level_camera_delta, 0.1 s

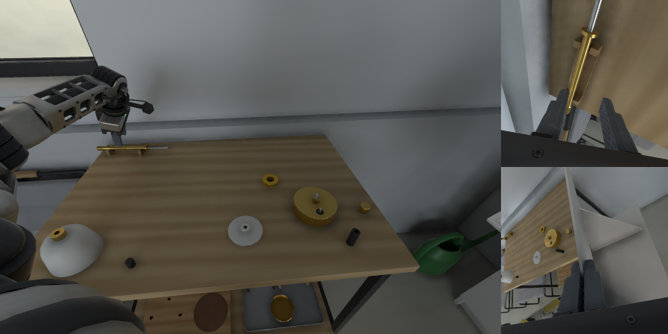R 616 90 58, -41 65 64, 87 49 5, 3. L -419 352 589, -35 90 27, 7 31 -95, 38. Base. Head 31 39. Camera 1242, 0 63 78, 100 0 0

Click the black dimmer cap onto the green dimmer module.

R500499499500500500497 L469511513503502508500 B500500500
